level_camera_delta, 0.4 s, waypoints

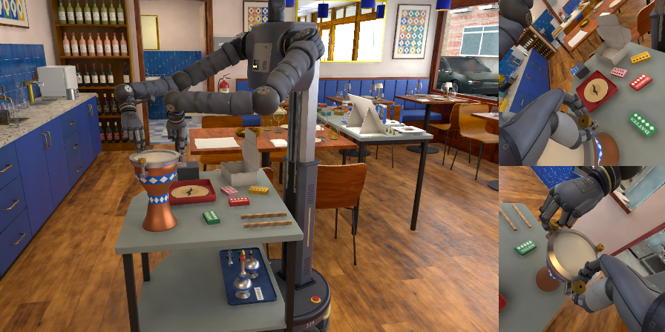R -426 370 1430, 0 100 0, 49 0 -87, 21, tips 15 28 125, 23 64 125, 6 64 125, -10 43 56, -22 42 51. L -252 370 1397, -1 100 0, 13 0 -99, 28, tips 16 -25 124, 23 -68 125, 6 -69 125, -10 -40 59, -22 -40 53. Base. Camera 666, 0 30 95, 100 0 0

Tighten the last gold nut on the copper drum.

R500501500500500500484t500508498i499497499m500497498r500499503l501499503 L500500500500442500501t499501500i500499500m500500500r500500502l500500503 B499500500
